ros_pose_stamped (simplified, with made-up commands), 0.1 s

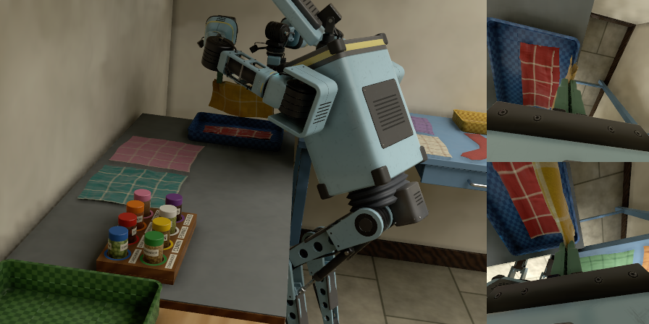R 409 -107 184, -1 0 -100, 53 -85 0, 2. L 580 -5 184, 1 1 -100, 52 -86 0, 2. Base. Camera -844 1789 720, 54 -76 -35, -79 -61 11
right_pose: {position: {x: 0.4089, y: -0.1074, z: 0.1842}, orientation: {x: -0.961, y: -0.275, z: 0.003, w: 0.002}}
right_gripper: {position: 0.0020}
left_pose: {position: {x: 0.5801, y: -0.0051, z: 0.1838}, orientation: {x: -0.964, y: -0.267, z: -0.007, w: 0.002}}
left_gripper: {position: 0.0021}
base: {forward: 0.0000, left: 0.0000, turn_left: 0.000}

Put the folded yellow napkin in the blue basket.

right_pose: {position: {x: 0.4089, y: -0.1088, z: 0.1642}, orientation: {x: -0.961, y: -0.277, z: 0.003, w: 0.001}}
right_gripper: {position: 0.0034}
left_pose: {position: {x: 0.5801, y: -0.0051, z: 0.1648}, orientation: {x: -0.963, y: -0.269, z: -0.006, w: 0.002}}
left_gripper: {position: 0.0035}
base: {forward: -0.0001, left: 0.0000, turn_left: 0.000}
